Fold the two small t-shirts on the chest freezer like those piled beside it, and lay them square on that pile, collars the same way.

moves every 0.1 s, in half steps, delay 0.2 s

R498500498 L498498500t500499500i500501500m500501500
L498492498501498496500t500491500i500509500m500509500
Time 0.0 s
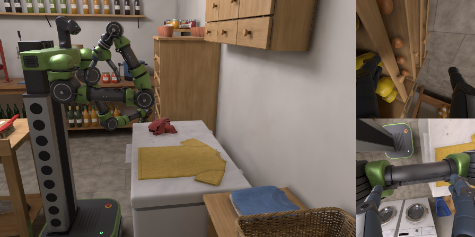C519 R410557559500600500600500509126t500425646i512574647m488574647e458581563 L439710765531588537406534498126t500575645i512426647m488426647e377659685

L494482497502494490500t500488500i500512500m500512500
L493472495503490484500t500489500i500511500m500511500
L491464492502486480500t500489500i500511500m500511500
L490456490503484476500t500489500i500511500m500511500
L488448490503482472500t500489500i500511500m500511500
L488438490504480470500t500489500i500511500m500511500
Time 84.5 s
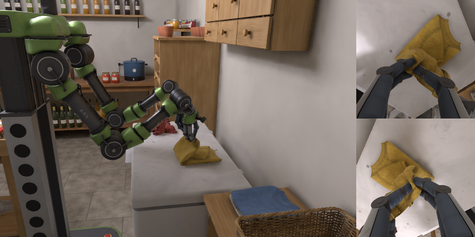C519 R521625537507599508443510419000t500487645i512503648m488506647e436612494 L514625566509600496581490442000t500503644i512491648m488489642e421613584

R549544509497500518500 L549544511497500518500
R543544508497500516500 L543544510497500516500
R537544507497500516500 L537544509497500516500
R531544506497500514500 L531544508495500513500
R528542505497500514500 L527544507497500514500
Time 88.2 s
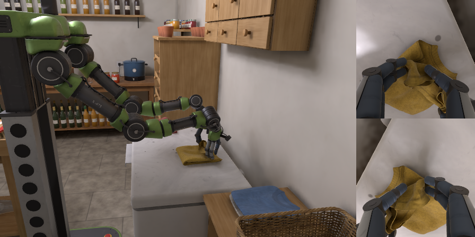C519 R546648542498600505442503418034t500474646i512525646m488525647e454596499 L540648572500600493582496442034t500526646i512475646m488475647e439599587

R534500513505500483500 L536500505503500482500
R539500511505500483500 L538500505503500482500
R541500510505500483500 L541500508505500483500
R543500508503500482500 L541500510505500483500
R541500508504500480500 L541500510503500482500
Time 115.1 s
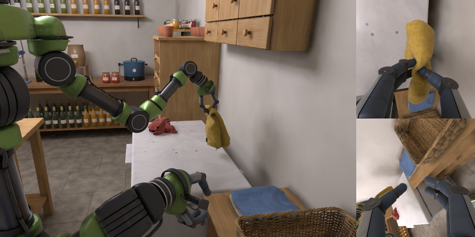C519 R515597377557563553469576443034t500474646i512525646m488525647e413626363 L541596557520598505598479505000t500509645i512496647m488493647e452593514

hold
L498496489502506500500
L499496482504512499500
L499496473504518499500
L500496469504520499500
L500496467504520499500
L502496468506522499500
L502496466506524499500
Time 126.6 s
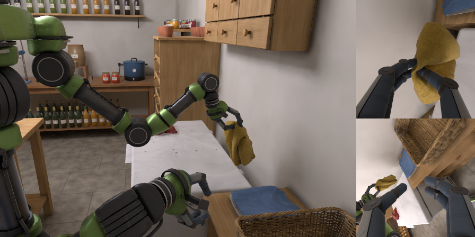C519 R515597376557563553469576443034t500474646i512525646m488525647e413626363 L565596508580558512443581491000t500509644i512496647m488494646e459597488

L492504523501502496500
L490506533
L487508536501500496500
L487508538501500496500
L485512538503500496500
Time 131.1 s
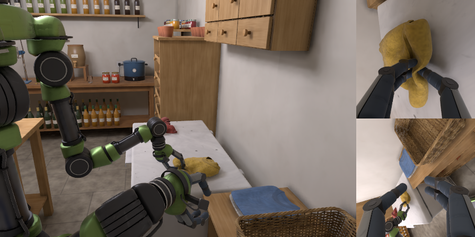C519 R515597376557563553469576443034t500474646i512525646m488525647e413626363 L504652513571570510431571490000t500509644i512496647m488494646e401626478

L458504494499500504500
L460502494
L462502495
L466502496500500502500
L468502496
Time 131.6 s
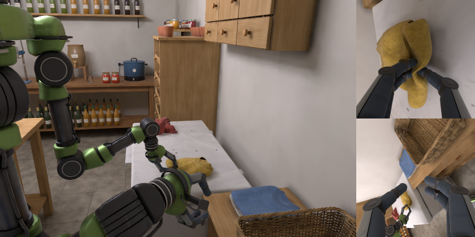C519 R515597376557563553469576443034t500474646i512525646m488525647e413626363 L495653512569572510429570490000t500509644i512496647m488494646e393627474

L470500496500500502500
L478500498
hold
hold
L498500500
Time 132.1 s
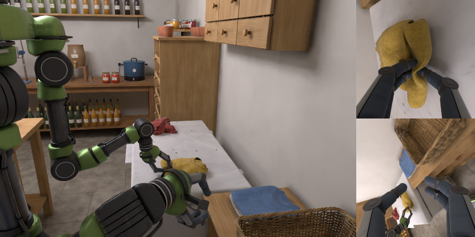C519 R515597376557563553469576443034t500474646i512525646m488525647e413626363 L490653511568572510429569490000t500509644i512496647m488494646e389627473

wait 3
L496498499
L494498499t500480489i500516491m500516492
L492496498500500502500t500496496i500500497m500501497
L492494498t500510501i500486500m500488500
L490494498t500513501i500483500m500486500
L491492496t500514502i500483501m500486501
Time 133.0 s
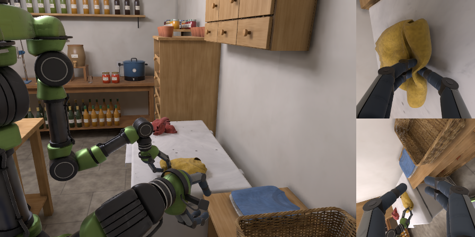C519 R515597376557563553469576443034t500474646i512525646m488525647e413626363 L489653511568573510428569490000t500509644i512495646m488493646e389626472

L491492496t500508501i500492501m500492501
L491492496t500502500i500498500m500497500
L490494498500500502500t500499500m500501500
L490496498m500501500
L484496497t500495499i500504499m500503499
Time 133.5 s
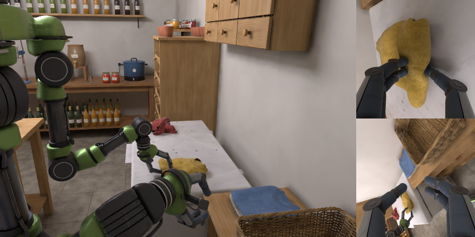C519 R515597376557563553469576443034t500474646i512525646m488525647e413626363 L487651510568573510428568490028t500523646i512478647m488478646e388626472

L478496496500500498500t500492497i500507498m500506498
L468498496
L462498495501500496500t500503501i500498501m500498501
L458498494
L456496494501500496500
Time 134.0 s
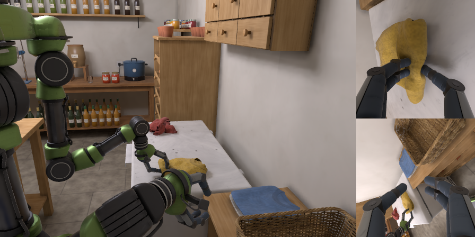C519 R515597376557563553469576443034t500474646i512525646m488525647e413626363 L483651509568573510428568490015t500516643i512484645m488484645e384626470

L458496494501500494500
L460494494500498492500
L462488495498496487500i500499500
L464482495497496485500
L468474496497496483500
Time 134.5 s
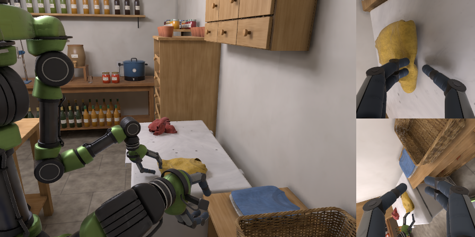C519 R515597376557563553469576443034t500474646i512525646m488525647e413626363 L475650508570570510431571489025t500522645i512480647m488479647e375624464

L472470497497496483500
L480472498498496487500
L486482497
hold
hold
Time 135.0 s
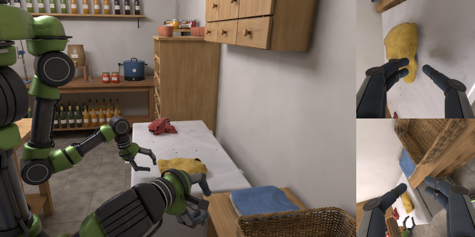C519 R515597376557563553469576443034t500474646i512525646m488525647e413626363 L470646507577563511438577486025t500522645i512479647m488479647e369622459

hold
R496500509498500502500t500496500i500504500m500504500 L504494509496494497500t500504500i500496500m500496500
R494502519496498501500t500487500i500512500m500512500 L511490516495488495500t500513500i500488500m500487500
R492504529495498503500t500487500i500512500m500512500 L518488524493482493500t500517500i500484500m500483500
R494506533493498503500 L521486526493478493500t500513500
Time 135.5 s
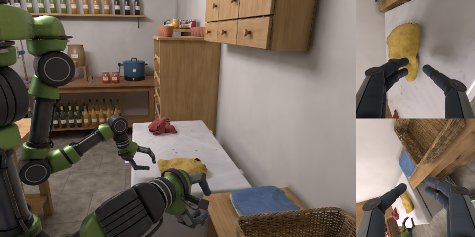C519 R515597378557564552469575442042t500470646i512529646m488529647e413626363 L470644508578562513440579483034t500526646i512475647m488475647e369622458

R493506537493498505500 L521484528494476491500i500492500
R492508539493496505500m500502500 L523484531494474491500m500497500
R492508541493496505500 L522484533492472490500
R492508543493496505500 L522482535490472490500
R491510545491498504500 L522480535488470490500
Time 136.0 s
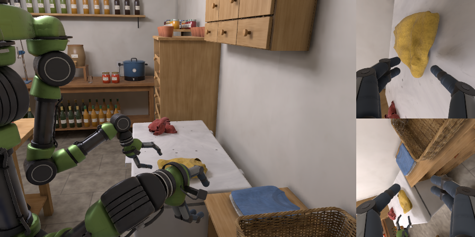C519 R514599384554567550468572438059t500461646i512537646m488537647e412626364 L474641514578558522448580471059t500539646i512462647m488462647e372623460

R489510549491498504500 L521480537488470490500
R488512551491496504500 L523480537488468488500
R488512553491496504500 L521480539486466487500
R488514555491496506500 L521480539484466487500
R487514557489496506500 L519480538482466488500
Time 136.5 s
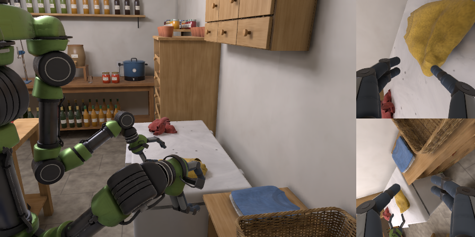C519 R512602395550573547467566433059t500461646i512537646m488538647e411627364 L480637522576554535464581453059t500539646i512462647m488462647e379625464

R487514559489496506500 L517480538482464488500
R486516561489496506500 L515482538480464490500
R486516562489496506500 L516482536480462490500
R486518562489494506500 L514484535478462490500
R486518564488494508500 L512486533478462490500
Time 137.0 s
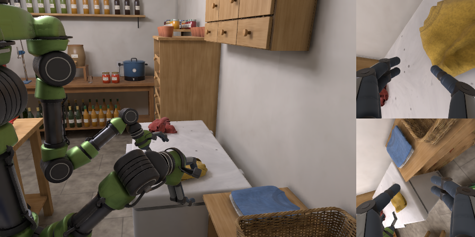C519 R510605406546578542466560427059t500461646i512537646m488538647e411626365 L483634530571554546482576437059t500539646i512462647m488462647e384626468

R485520566488494508500 L508490532476462489500
R485520568488496508500 L507490530473462491500
R485522570488496508500 L505492527473462493500
R483522570488496508500 L504494523471464492500
R482524572488494508500 L503498519471464494500
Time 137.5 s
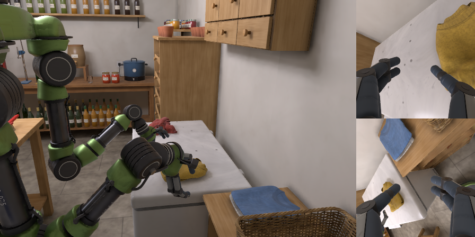C519 R507610421540584536465550421059t500461646i512537646m488538647e415626367 L486631538559559554509562422059t500539646i512462647m488462647e391627473

R482524574490496508500 L499500516469464494500
R479526577490496510500 L497502514468464496500
R478528581492496511500 L496504509468464496500
R476528583492496511500 L495504505468464498500
R476530583492496511500 L493508503466466498500
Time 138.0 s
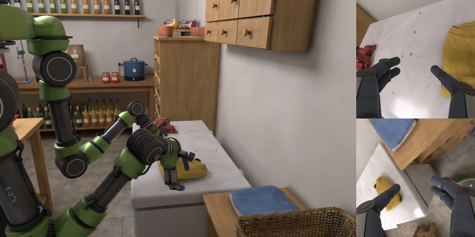C519 R503616437533589530465541416059t500461646i512537646m488538647e419626371 L486632541548570554532543416059t500539646i512462647m488462647e396626477

R476530583492496511500 L492508498465466500500
R474532583492496511500 L491510496465468501500
R474532583492496509500 L491510492465468501500
R474532581492496509500 L490510490467470502500
R477532577492496509500 L490510488467470504500
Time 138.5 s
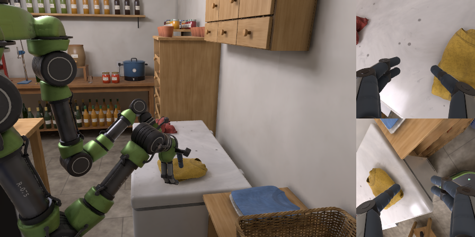C519 R499622452526593526464534413059t500461646i512537646m488538647e423625377 L484634541536581546550525417059t500539646i512462647m488462647e398626479

R478532571492498511500 L489510484467472504500
R479530567492498511500 L489510482467472504500
R480530563494496511500 L489510482469474504500
R483530558494496509500 L489508482468476506500
R484528550494496509500 L490508480470476507500
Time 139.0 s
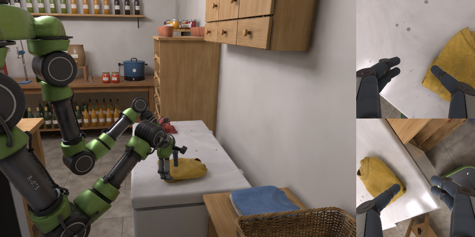C519 R494629469518596520464525410059t500461646i512537646m488538647e427622386 L482637538525592530568505427059t500539646i512462647m488462647e400626482

R487528544492498509500 L490506478470478507500
R489526539494498509500 L490506478472478507500
R492526533495500507500 L490504478473480505500
R492524529497500506500 L490504480475480505500
R491524525497500504500 L490502480477482506500
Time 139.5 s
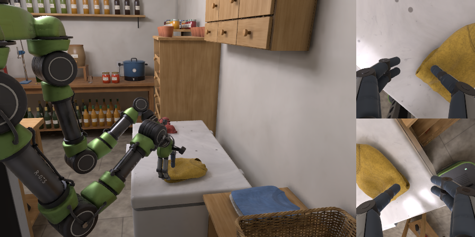C519 R492635478512598515464519408059t500461646i512537646m488538647e429620391 L480639534518597515578496438059t500539646i512462647m488462647e402626483

R492522523497502504500 L492502480477484506500
R494520521497502504500 L492500480478484506500
R494520519499502504500 L494500480480486506500
R495520517499500504500 L493500484483488505500
R495518515499500504500 L496504489487492504500
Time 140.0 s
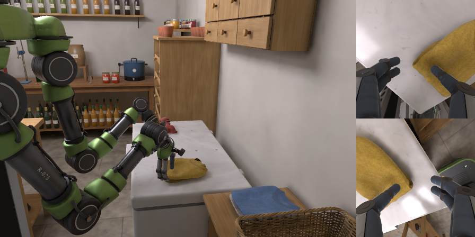C519 R490641484509599513463515408059t500461646i512537646m488538647e431618396 L478640529512599499586489450059t500539646i512462647m488462647e402626484

R495516513497500504500 L497512493
R496516511497502504500 L499520496
R498516508 L496526497
R499514506499502504500 L498524498
R497512504 L498522498
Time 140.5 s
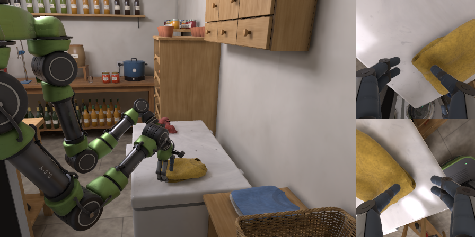C519 R490644487506599511462513408059t500461646i512537646m488538647e431618397 L478642528511599494588488454059t500539646i512462647m488462647e402626484

R498506502500500502500 L498514498
hold
R498500500
hold
hold
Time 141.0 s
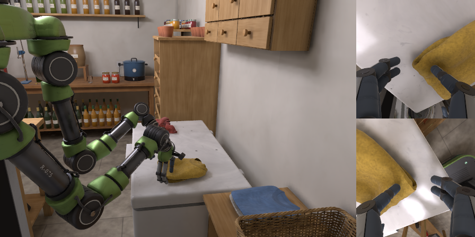C519 R490646488505599511462512408059t500461646i512537646m488538647e432617398 L478646528511599494588488454059t500539646i512462647m488462647e401626483

hold
hold
L499498496
R500498498
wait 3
R496506499 L498506498
R494512501 L499512496
R491520502 L499520496
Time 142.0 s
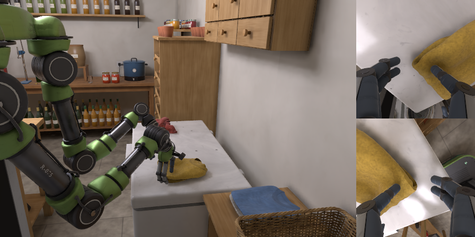C519 R490646488505599511462512408059t500461646i512537646m488538647e432617398 L478646528511599494588488454059t500539646i512462647m488462647e400626482

R489524504 L499524496
R489524504 L499524496
R491522504 L499522496
R493514503
hold
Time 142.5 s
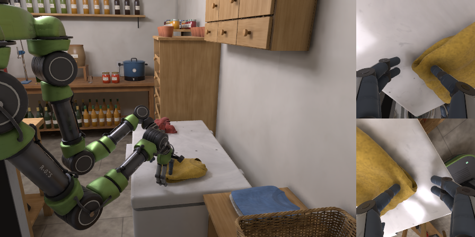C519 R489650489505599511462512408059t500461646i512537646m488538647e431617398 L478650528511599494588488454059t500539646i512462647m488462647e399626481

hold
L498500498
hold
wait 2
R501512504502500498500t500505500i500495500m500495500 L505510495498500498500t500495500i500505500m500505500
R504522509505500497500 L510522492499500496500
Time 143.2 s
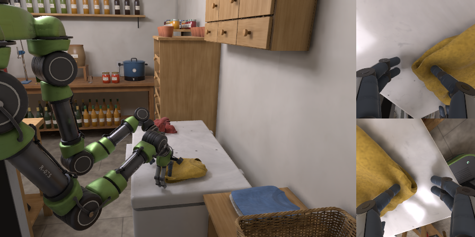C519 R488652490505599511462512408059t500461646i512537646m488538647e431618398 L478652527511599494588488454059t500539646i512462647m488462647e399626481

R504522511507500497500t500505500i500495500m500495500 L512522492497500493500t500495500i500505500m500505500
R504512509507500497500t500505500i500495500m500495500 L510512492497500493500t500495500i500505500m500505500
R503508507507500497500t500505500i500495500m500495500 L507506493497500493500t500495500i500505500m500505500
R503508507507500497500t500505500i500495500 L507506493497500493500t500495500i500505500m500505500
R503508507507500497500t500505500i500495500m500495500 L507506495497500493500t500495500i500505500m500505500
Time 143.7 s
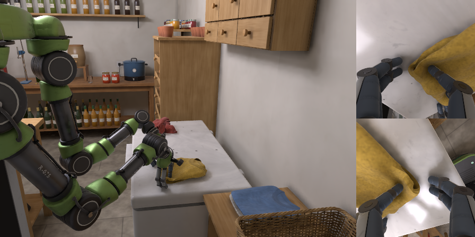C519 R489654492506599514462516409046t500468646i512531646m488533646e431618398 L480654526514599493587484454046t500531646i512468647m488468647e398626480

R503508507507500497500t500505500i500495500m500496501 L507506495495500493500t500495500i500505500m500505500
R503508507509500496500t500505500i500495500m500496501 L507506495495500493500t500495500i500505500m500505500
R503508507509500496500t500505500i500496500m500496501 L507506495494500491500t500495500i500505500m500504500
R501508504511500496500t500505500i500496500m500496501 L507506495494500489500t500495500i500504500m500504500
R501508506513500494500t500505500i500496500m500496501 L507506493492500488500t500495500i500504501m500504501
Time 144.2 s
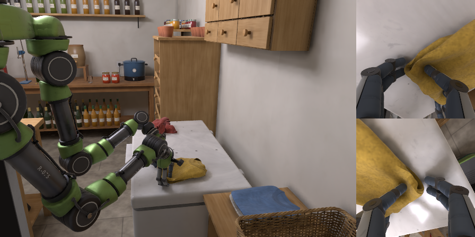C519 R489654493508598519462521410033t500476646i512524646m488527646e430618397 L482655525519598490587479455032t500524646i512475646m488475646e398626480

R501508504513500494500t500505500i500496500m500496501 L505506495492500486500t500495500i500504501
R501508504514500492500t500505500i500496500m500497501 L505506495492500486500t500495500i500504501m500504501
R501508504t500505500i500496501m500497501 L505506495t500495500i500504500m500504500
R501506504507500497500t500505500i500496501m500497501 L505504495t500495500i500504500m500504500
R501506504t500506500i500496501m500497501 L505504495t500495500i500504501m500504501
